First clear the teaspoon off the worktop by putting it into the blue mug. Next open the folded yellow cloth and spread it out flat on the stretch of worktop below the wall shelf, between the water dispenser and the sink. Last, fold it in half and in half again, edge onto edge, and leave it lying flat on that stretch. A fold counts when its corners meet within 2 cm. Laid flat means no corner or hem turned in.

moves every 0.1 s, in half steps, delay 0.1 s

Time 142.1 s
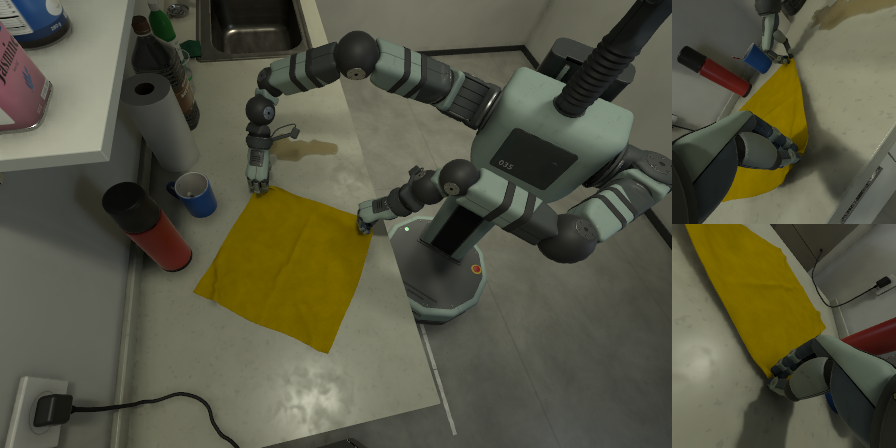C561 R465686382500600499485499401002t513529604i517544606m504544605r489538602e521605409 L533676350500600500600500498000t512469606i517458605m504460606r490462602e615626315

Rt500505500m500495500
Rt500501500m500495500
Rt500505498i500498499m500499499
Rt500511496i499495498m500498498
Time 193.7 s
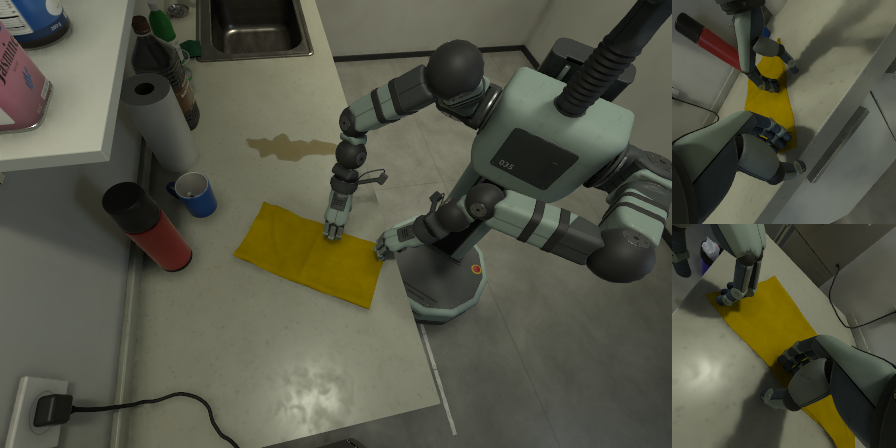C561 R515685351503600502468503405039t513513604i517565605m503565605r490566602e556583370 L548685336503600497600497505031t513482604i518438605m503439605r489439602e626617303

L515502498
R501502502m500501500 L515502498i499504500
L515502498i499504500
L515502498
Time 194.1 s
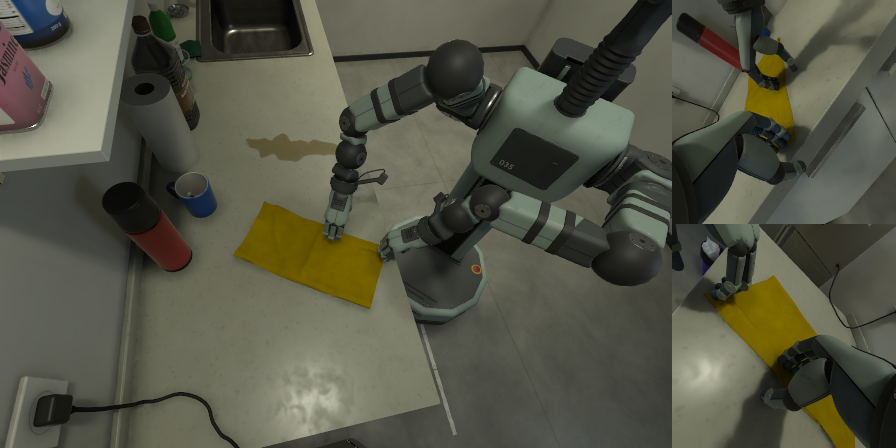C561 R515685351503600502468503405040t513513604i518565605m503565605r490566602e556583370 L551685336503600497600497505031t513482604i518437606m503439605r489439602e628617302

Ri500501500m500501501 L511502499i500504500
hold
L504502501
hold
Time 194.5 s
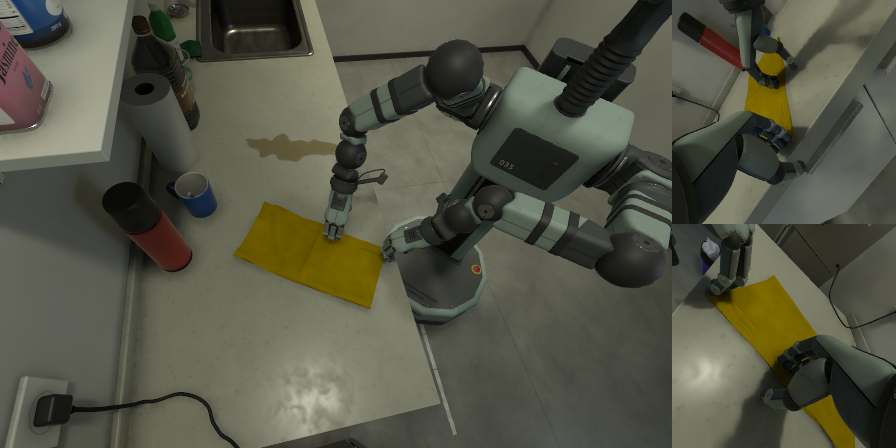C561 R515685351503600502468503405040t513513604i518566605m504565605r490566602e556583370 L552685335503600497600497505031t513482604i517439606m503439605r489439602e629616301

R502498500 L504498501i500504499
R504478501 L502480500
R504460499m500501501 L500460500i500501499
R504466501e508468535 L502466500i500498500
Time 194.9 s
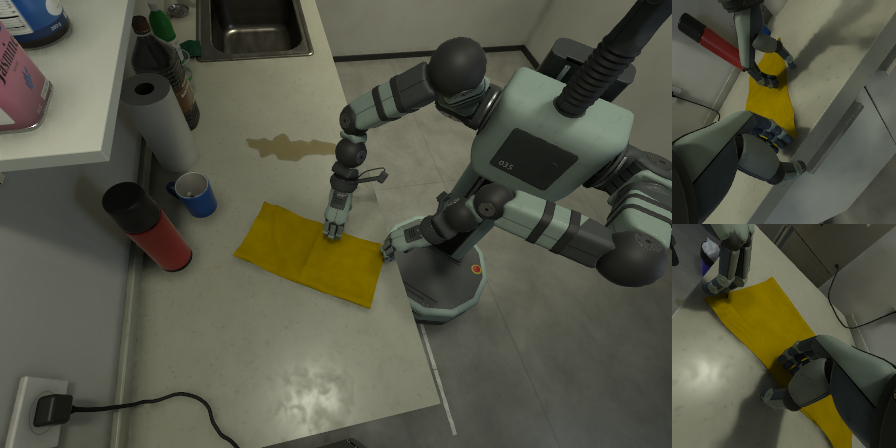C561 R515683351504600503468504405041t513513604i518566605m503566606r490566602e557582370 L552683335504600497600497505029t513482604i517443605m503439605r489439602e629615301

Ri500499500m500499499e483464560
Rm500499499e470468571 L502496500i500498500
Re467476572 Li500499500
Re466484576
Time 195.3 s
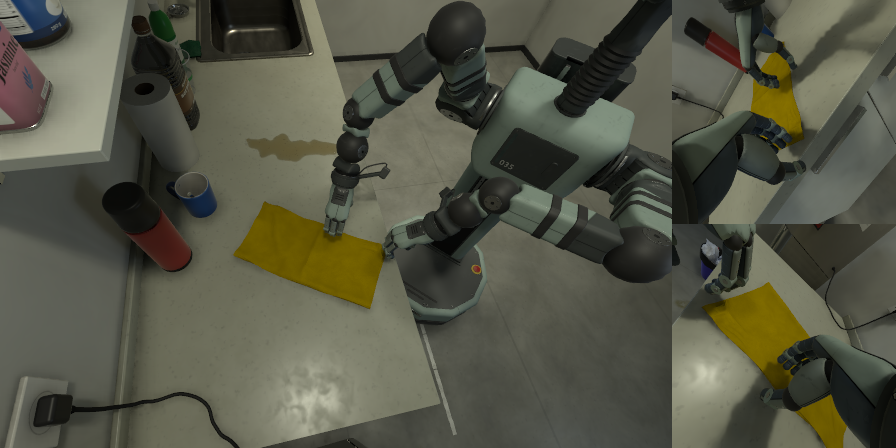C561 R515680351504600502467503406040t513513604i518565605m504566605r490566602e556575381 L552680335504600496600497505030t513482604i517440605m503439605r489439602e630612301

Re464490578
R504496501500500502500e462498577
Re461506575
R502498500e461514575
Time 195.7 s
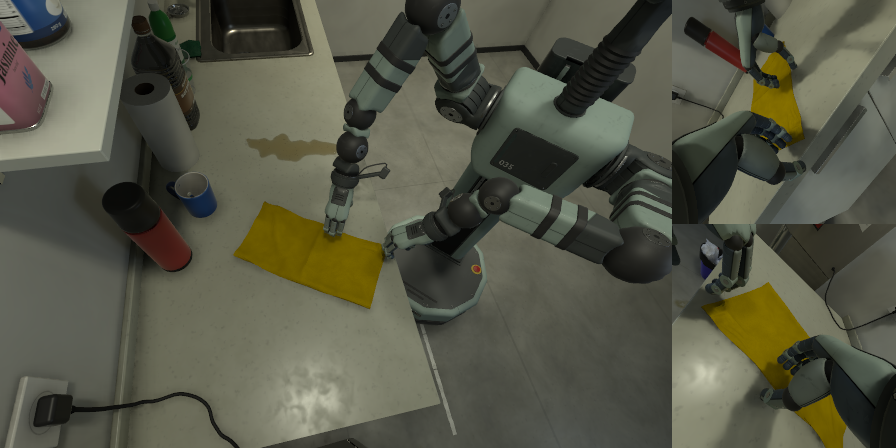C561 R515680351504600502467503405040t513513604i518565605m504566605r490566602e548572398 L552680335504600497600497505030t513482604i517440605m503439605r489439602e630612301

Re459522572
Re460530570
R502496500e459536566
R504494501500502502500t500502500i500498500m500498500r500498500e465536555 L500496498t500502500i500497500m500497500r500497500
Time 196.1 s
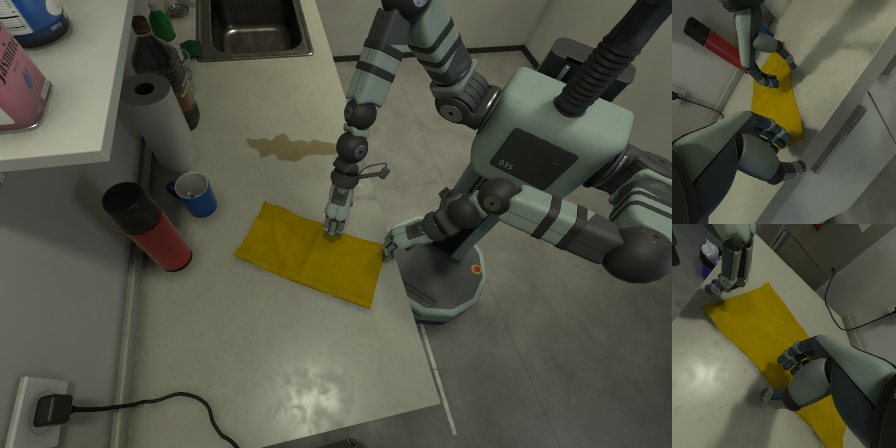C561 R515680351504600502468503405040t513513604i518565605m504566605r490566602e540577415 L552680335504600497600497505030t513482604i517440605m503439605r489439602e630613301

R509488496500512502500t500504500m500499500e487516526 L492490490500508500500t500503500
R517484492500524502500t501509499i500495500m500498500e510490492 L485484480501516502500
R524484487499532504500t500501500i500499500m500499500e520476468 L477482469503522503500
R529488485499534504500i500501500e526474455 L474488465503524503500
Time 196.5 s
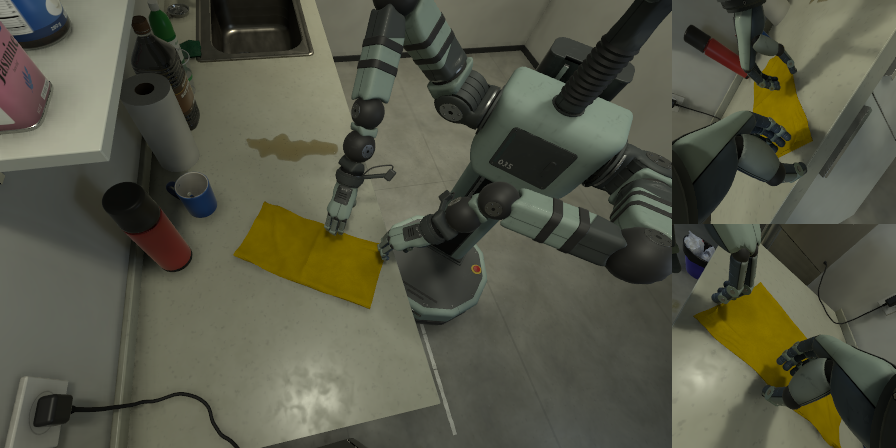C561 R517677350503600501456502410032t513518604i518562605m504564605r490564602e537579421 L549677332503600497600497497035t513485604i517437605m503436605r489436602e631613301

R529492485500534502500e528474445 L471490466501526502500
R527492484500536502500e534474438 L469492467501526502500
R527492484499536504500 L470492470501524502500
R529496485499536504500 L472494470501524502500
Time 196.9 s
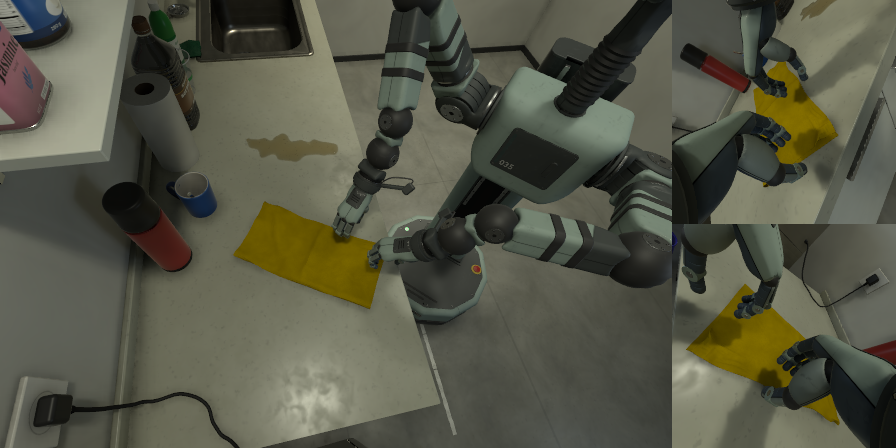C561 R523676346501600500435501424035t513516604i518564605m504564605r490564602e544573411 L542676325501600499598499478036t513485604i517437605m503436605r489436602e631614300

R531496483497536503500 L474494471501522502500
R531498483498536501500 L476498471501520502500
R532500481500536500500 L474500473501518502500
R534502480500536500500 L474502473500516500500
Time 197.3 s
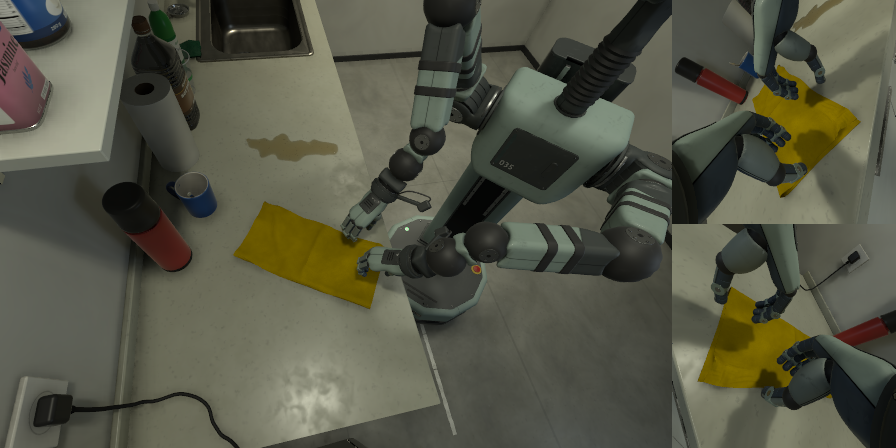C561 R528675342499600499417498444035t513516604i518564605m504564605r490564602e555569395 L536675318499600501593501463036t513485604i517437605m503436605r489436602e627615303

R536504478500536500500 L476504473498514500500
R536506478500536500500 L480506474500514500500
R536506480500536500500 L479506476500514500500
R532504481500532502500 L483504479500512500500
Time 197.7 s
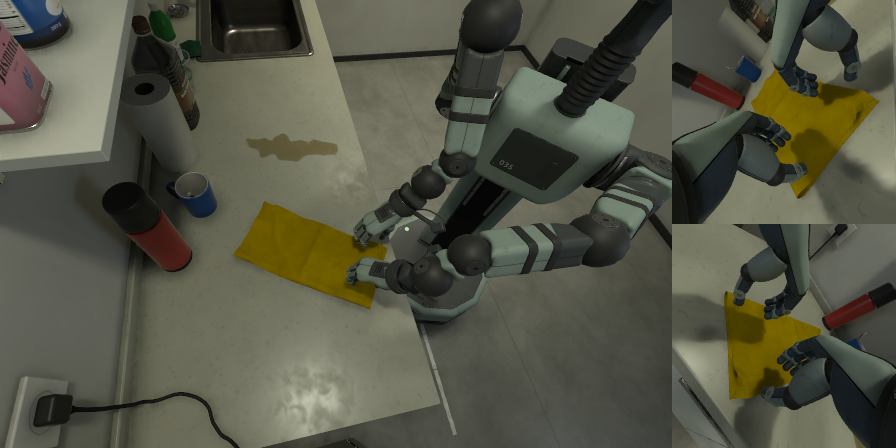C561 R535676338499600500406499465035t513516604i518564605m504564605r490564602e568570381 L530676314500600501589501454036t513485604i517437605m503436605r489436602e620617310

R519502490500520500500 L490500489
R507500498500506500500 L500498498498502501500
hold
hold
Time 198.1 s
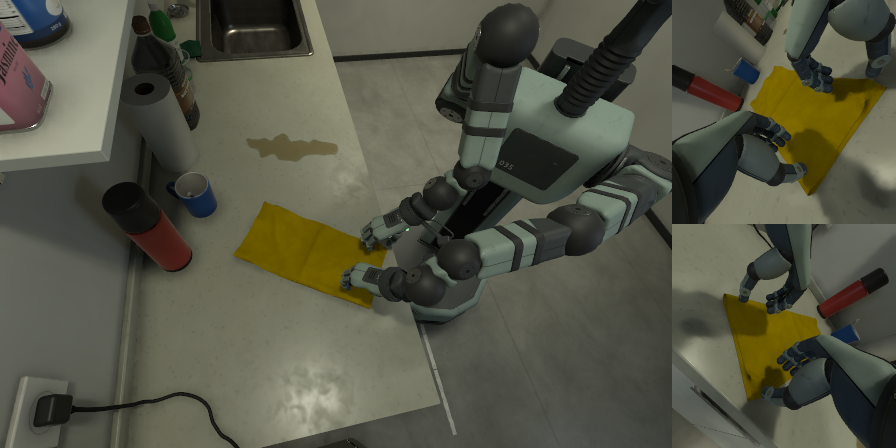C561 R538677335498600500402498479035t513516604i518564605m504564605r490564602e573571375 L527677311499600500586501449036t513485604i517437605m503436605r489436602e614621317

hold
hold
R500498502
hold
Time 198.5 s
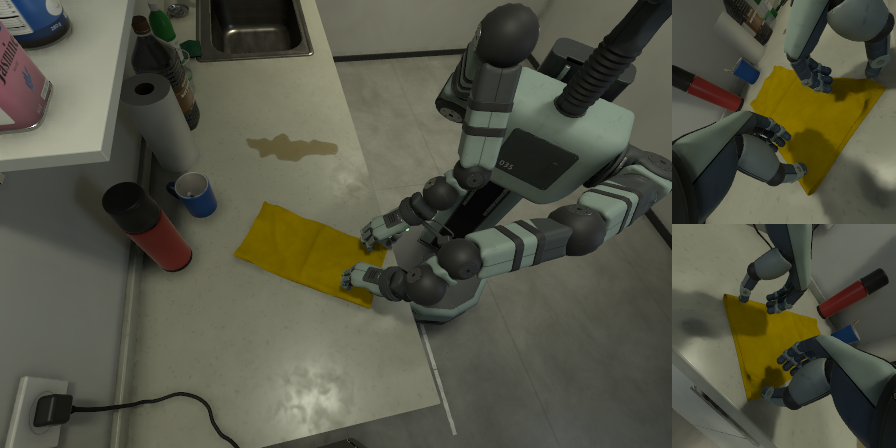C561 R538677335498600500402498479035t513516604i518564605m504564605r490564602e573571375 L528677311499600500586501449036t513485604i517437605m503436605r489436602e615620317

hold
R502502500 L504502501
R496518501 L506518500502500500500
R491534502 L506534500
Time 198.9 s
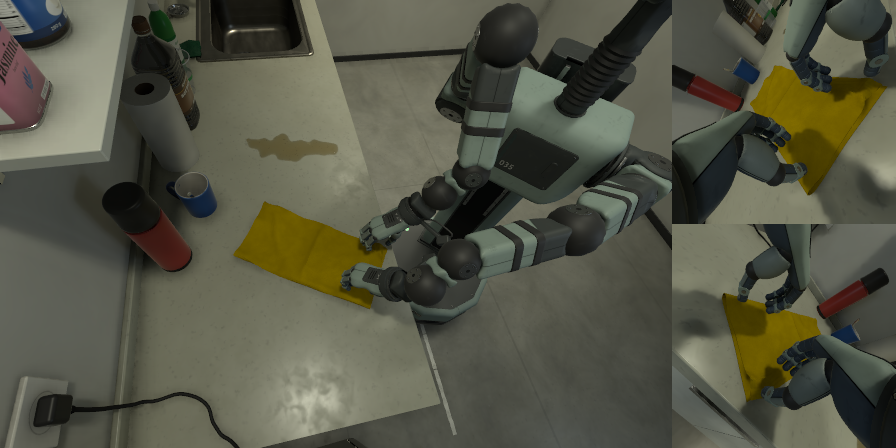C561 R538677335498600500402498479035t513516604i518564605m504564605r490564602e573572375 L527677311499600500586501449036t513485604i517437605m503436605r489436602e615621317

R493536502 L507538498
R498528501500500502500 L504530499
R501514502 L506516501
L505504505500500502500
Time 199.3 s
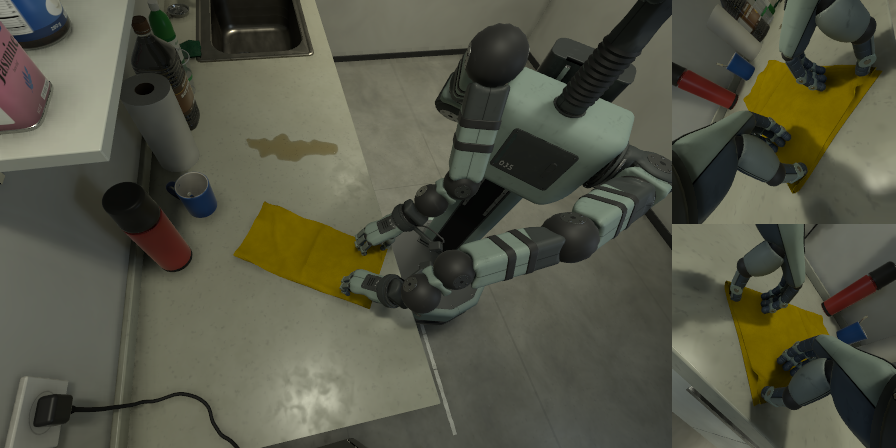C561 R536684335498600500402498479035t513516604i518564605m504564605r490564602e571576370 L528684310499600501586501449036t513485604i517437605m503436605r489436602e615624315

hold
R504500501
L504498501
hold
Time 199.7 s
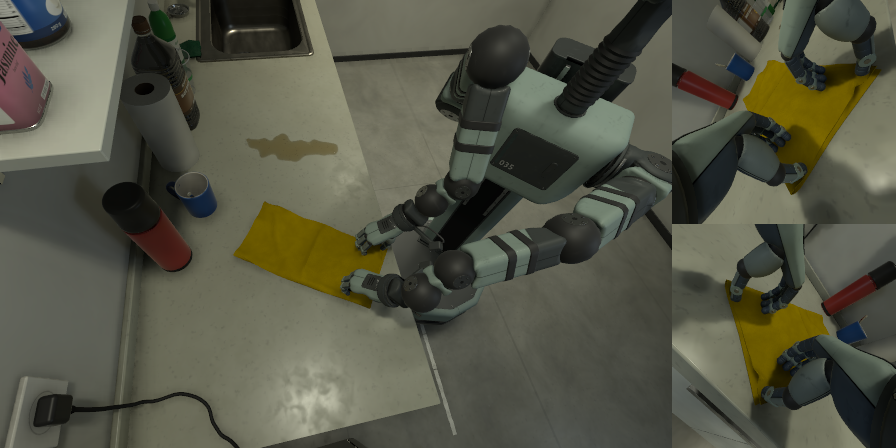C561 R536685335497600500402497479035t513516604i518564605m504564605r490564602e571576370 L528685310499600501586502449036t513485604i517437605m503436605r489436602e615625315

Rt500499500
hold
R502502500 L504502501
R502504500 L504504501
